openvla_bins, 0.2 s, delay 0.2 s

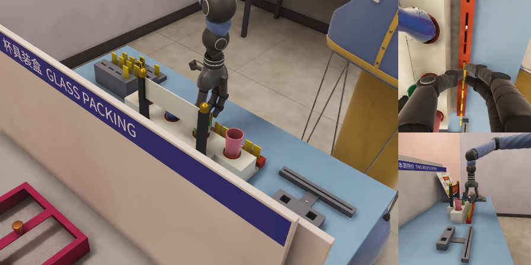R 34 -68 1371, -5 74 67, 66 -48 58, 0, tips 0 -12 176, 15 10 178, -15 10 178. Base. Camera 942, 6 -75 -65

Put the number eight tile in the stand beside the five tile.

127 131 130 128 128 128 0 128 128 128 128 128 128 128 128 128 128 128 128
